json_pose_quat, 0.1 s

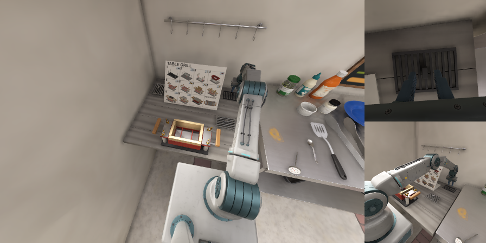R 817 -109 64, 26 -1 -97, -5 -100 -1, 32. Base. Camera -6 163 719, 56 11 -82, 19 -98 0
{"arm": {"position": [0.817, -0.109, 0.064], "rotation": [0.001, -0.991, 0.028, -0.132], "gripper": 0.032}, "base": [0.000, 0.000, 0.000]}

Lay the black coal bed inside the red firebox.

{"arm": {"position": [0.818, -0.109, 0.052]}}
